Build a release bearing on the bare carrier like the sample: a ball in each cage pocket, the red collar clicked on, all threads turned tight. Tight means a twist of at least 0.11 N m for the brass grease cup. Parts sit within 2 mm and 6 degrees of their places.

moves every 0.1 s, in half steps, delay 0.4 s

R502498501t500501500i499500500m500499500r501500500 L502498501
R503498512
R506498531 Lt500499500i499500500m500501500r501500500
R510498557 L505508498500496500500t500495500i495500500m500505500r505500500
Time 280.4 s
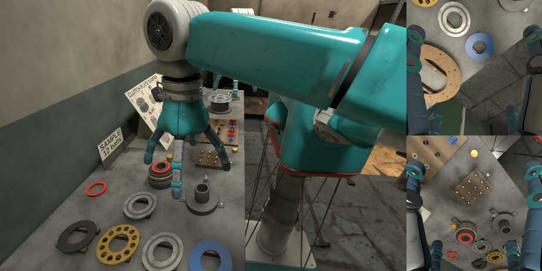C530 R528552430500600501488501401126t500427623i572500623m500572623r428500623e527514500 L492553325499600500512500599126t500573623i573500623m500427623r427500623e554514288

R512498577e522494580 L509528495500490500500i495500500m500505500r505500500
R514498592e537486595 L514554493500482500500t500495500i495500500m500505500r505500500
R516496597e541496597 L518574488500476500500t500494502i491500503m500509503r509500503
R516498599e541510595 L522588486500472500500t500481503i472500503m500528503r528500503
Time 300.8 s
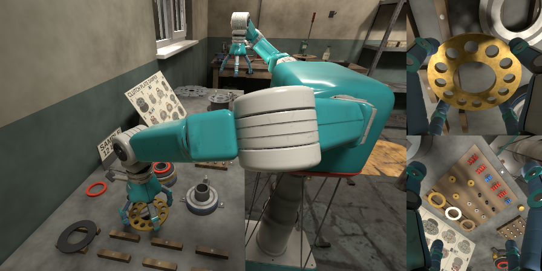C530 R539552501500600500488500401126t500428623i571500623m500571623r429500623e574522561 L465606341500600500448500585098t500556624i556500623m500445623r445500624e523525305

L575500553
L561500544
L545502531
L527502518
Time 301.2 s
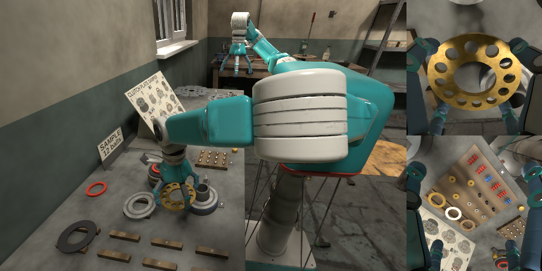C530 R539552501500600500488500401126t500428623i571500623m500571623r429500623e574522561 L484604354500600500448500586098t500556624i556500623m500445623r445500624e527521303

L512500507
hold
hold
L503506499
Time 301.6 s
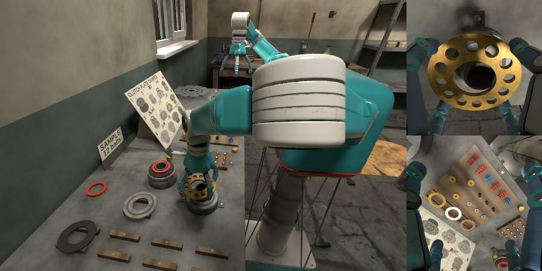C530 R540552502500600500488500401126t500428623i571500623m500571623r429500623e574522561 L497605363500600500448500585098t500556624i556500623m500445623r445500624e526519305

L504516500
L503524499
L503528499
L502528501
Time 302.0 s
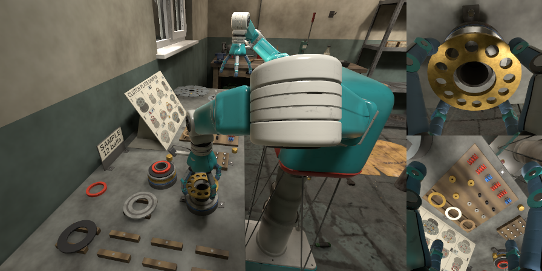C530 R539552501500600500488500401126t500428623i571500623m500571623r429500623e574522561 L499606364500600500448500586098t500556624i556500623m500445623r445500624e526519306

L502524501
L500518500
L501514498t500490501i480500500m500520500r520500500
Lt500497500i493500500m500507500r507500500
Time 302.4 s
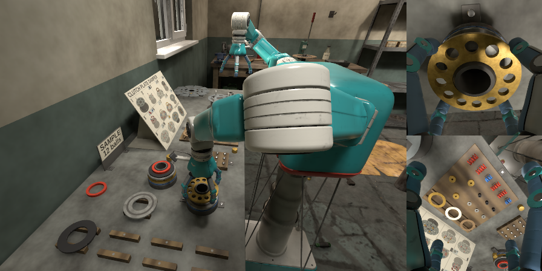C530 R539552501500600500488500401126t500428623i571500623m500571623r429500623e574522561 L499611364500600500448500585098t500556624i556500623m500445623r445500624e524521306

L502498501t500501500i501500500m500499500r499500500
Lt500502500i502500500m500498500r498500500
Lt500503500i503500500m500497500r497500500
Lt500504500i504500500m500496500r496500500
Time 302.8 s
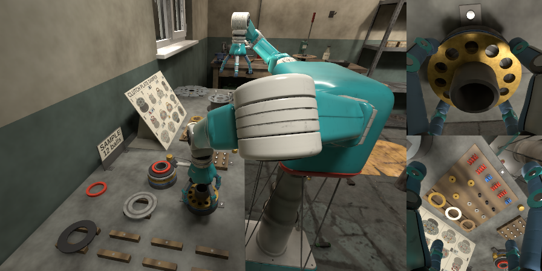C530 R539552501500600500488500401126t500428623i571500623m500571623r429500623e574522561 L499617364500600500448500586098t500557624i556500623m500445623r445500624e522524307

Lt500504500i505500500m500494500r495500500
Li503500500
hold
Lm500499500
L501496498t500500499
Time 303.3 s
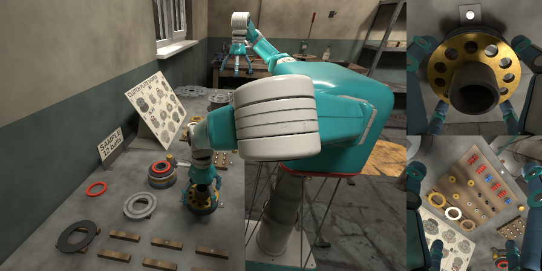C530 R540552501500600500488500401126t500428623i571500623m500571623r429500623e574522561 L499617364500600500448500586104t500560624i559500623m500442623r442500624e522524307

L500482500e504486502
L502466501
L503450508
L504442515
L506452527
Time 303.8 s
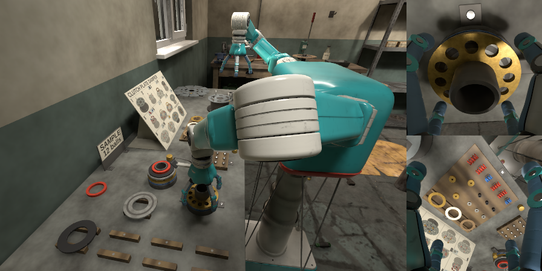C530 R540552502500600500488500401126t500428623i571500623m500571623r429500623e574522561 L499617364500600500448500586113t500563624i563500623m500437623r438500624e522524307

L508470532
L506484522
hold
L502498501
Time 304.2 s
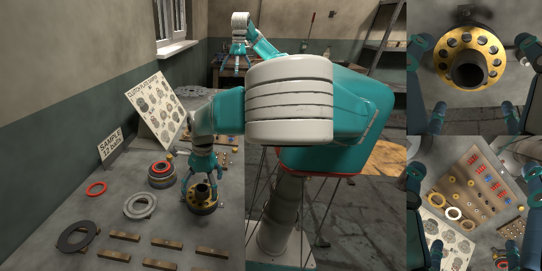C530 R540552501500600500488500401126t500428623i571500623m500571623r429500623e574522561 L499607366500600500448500585113t500563623i563500623m500437623r438500624e524519307

hold
hold
hold
Lt500501500i502500500r497500499
Lt500503501i508500498m500497500r491500498
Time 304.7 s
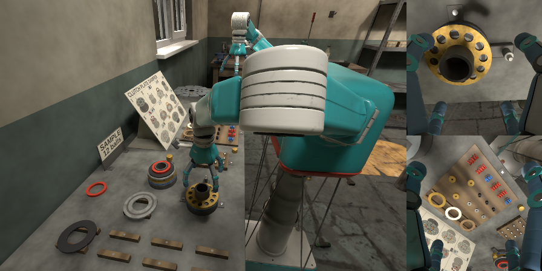C530 R540552501500600500488500401126t500428623i571500623m500571623r429500623e574522561 L500604370500600500448500585113t500563623i563500623m500437623r438500624e523517310

Lt500506501i521500493m500494500r477500493
Lt500508500i529500487m500492500r476500491
Li522500489m500494500r478500488
Li512500492r486500490
Li505500496m500499500r491500493
Lr496500497
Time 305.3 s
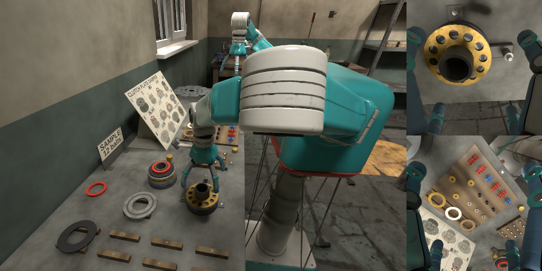C530 R540552502500600500488500401126t500428623i571500623m500571623r429500623e574522561 L500604370500600500448500586122t500568624i576500620m500432623r423500620e523517310

Li501500499r498500499
L502500510500498500500t500492500i503500498m500508500
L504504530500496500500t500488500m500512500
L505508553499492502500t500489500m500511500
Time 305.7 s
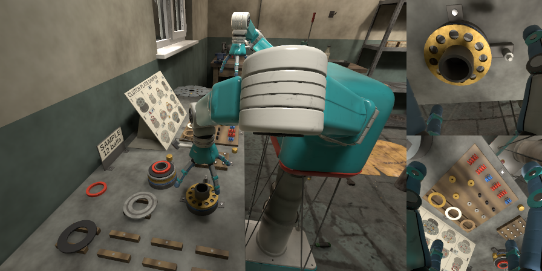C530 R540552502500600500488500401126t500428623i571500623m500571623r429500623e574522561 L500604370500600500448500586126t500573623i593500611m500428623r406500610e523517310

L508512576499488502500t500492499m500510499e458496571
L511514590500484500500t500494500m500511500
L510516596500484500500t500495500m500511500
L510516596500484500500t500494500m500512500
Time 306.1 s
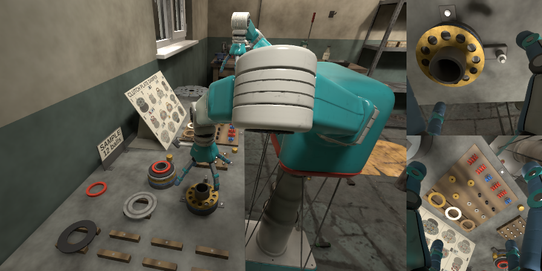C530 R540552501500600500488500401126t500428623i571500623m500571623r429500623e574522561 L501604373500600500447500585117t500565624i596500608m500435624r404500608e521517312

L512516597500484500500t500493500m500511498
L513518595500484500500t500492500m500512495e475514596
L510520592502484501500t500492500m500512491e482516595
L507524573501486503500t500492499m500513490
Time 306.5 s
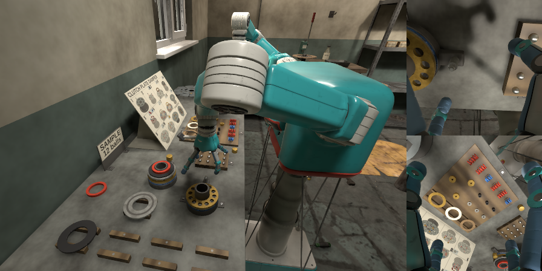C530 R540552502500600500488500401126t500428623i571500623m500571623r429500623e574522561 L503608394500600499437500578093t500555623i597500608m500449623r404500609e512518329

L507528544500490500500t500493497m500511493
L504524521500494500500t500491494m500510496
Lt500489491m500509498
L500500500t500488491m500506499
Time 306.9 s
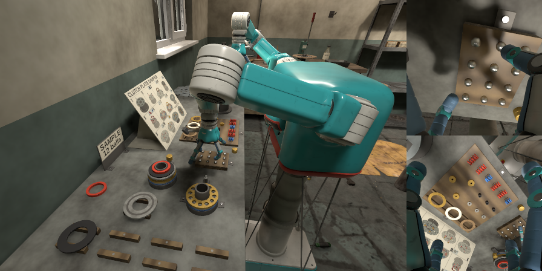C530 R540552502500600500488500401126t500428623i571500623m500571623r429500623e574522561 L505613414500600500428500570067t500546623i597500608m500465617r404500609e507521350

Lt500491494m500505500
Lt500493497m500505500
Lt500495499m500505500
Lt500495500
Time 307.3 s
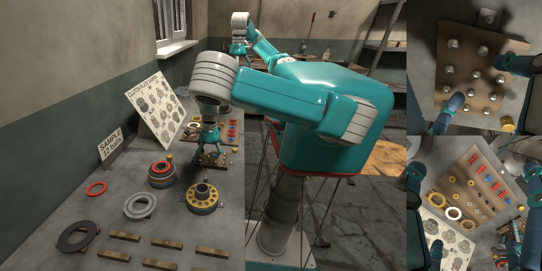C530 R539552502500600500488500401126t500428623i571500623m500571623r429500623e574522561 L506617419500600499426500567043t500533616i597500608m500477611r404500609e505525358

Lt500494500
Lt500495500
Lt500495500
Lt500499499i499500501m500503499
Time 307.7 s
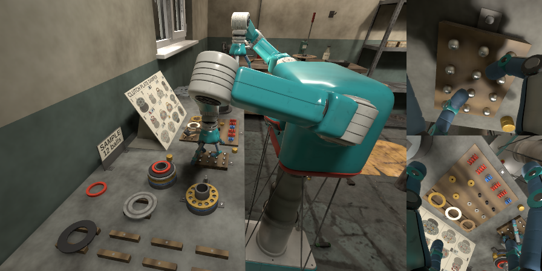C530 R539552502500600500488500401126t500428623i571500623m500571623r429500623e574522561 L506617419500600499426500567029t500524611i597500608m500482611r404500609e505525357

Lt500497497i496500503m500508496r502500501
Lt500499500i500500501m500499500r500500499
Lr499500499
Lm500496502
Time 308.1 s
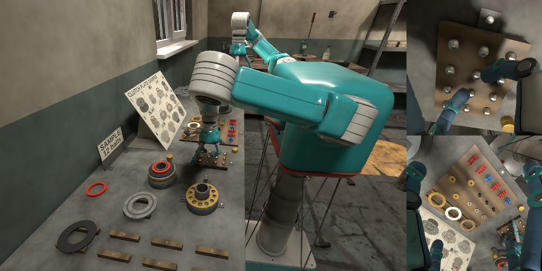C530 R540552502500600500488500401126t500428623i571500623m500571623r429500623e574522561 L506617419500600499426500567021t500518611i597500608m500483611r404500609e505525357

hold
hold
hold
L501506503
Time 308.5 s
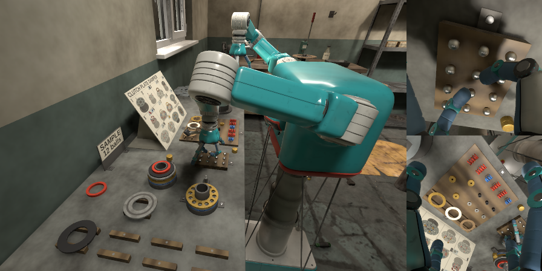C530 R540552502500600500488500401126t500428623i571500623m500571623r429500623e574522561 L506617419500600499426500567019t500517611i595500609m500484610r404500608e505525357

L501516503502500501500
L501522503
L501520503t500495500m500504500
L502512501m500505500
L502504501t500495500m500505500
Lt500495500m500505500
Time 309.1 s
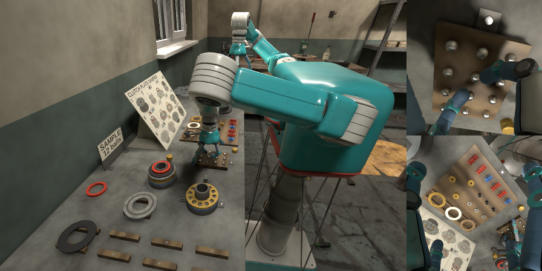C530 R540552502500600500488500401126t500428623i571500623m500571623r429500623e574522561 L506619419500600500426500567020t500517611i596500609m500484611r404500608e505526358

Lt500496500m500505500
Lt500500499m500502498
Lt500498497i497500503m500505496r504500503
L501496498i495500504r505500504
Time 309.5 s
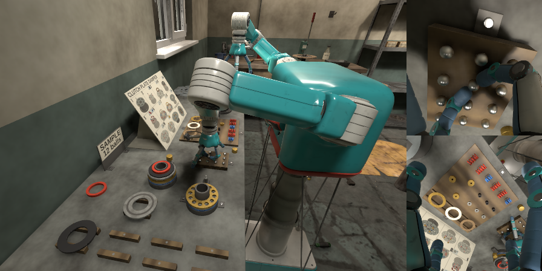C530 R539552502500600500488500401126t500428623i571500623m500571623r429500623e574522561 L506622419500600500426500567012t500513611i596500609m500487611r404500608e505528359

L501488498t500497498i495500504m500505497r505500504
L501476494i495500504r505500504
L501468483i495500504r505500504
L499466462496500505500i494500504r506500504
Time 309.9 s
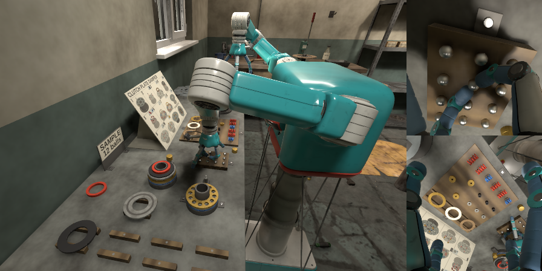C530 R540552502500600500488500401126t500428623i571500623m500571623r429500623e574522561 L506622419500600500426500567009t500511611i596500609m500489611r404500609e505528359

L496468444490498507500i494500504r506500504
L493474431490498509500r506500504
L494484425490498509500i496500502r506500503
L494490423490498509500
